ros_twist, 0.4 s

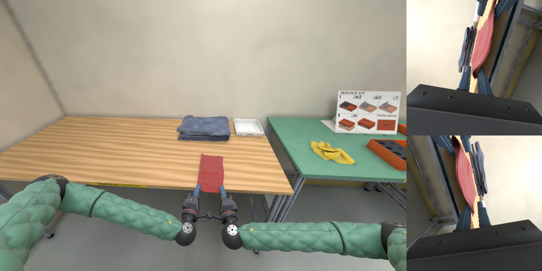R 639 -61 814, 99 15 -4, 4 0 100, 16. L 641 55 813, 99 -17 -3, -3 -1 -100, 16. Base. Head 3 33. Camera 150 4 1454, 83 4 -55, 5 -100 0

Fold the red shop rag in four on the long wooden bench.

right_twist: {linear: {x: 0.003, y: -0.001, z: -0.004}, angular: {x: 0.00, y: -0.01, z: 0.00}}
right_gripper: {position: 0.006}
left_twist: {linear: {x: 0.000, y: -0.003, z: -0.001}, angular: {x: 0.02, y: 0.02, z: 0.00}}
left_gripper: {position: 0.005}
cmd_vel: {linear: {x: 0.000, y: 0.000}, angular: {z: 0.000}}
head: {pan: 0.00, tilt: 0.00}
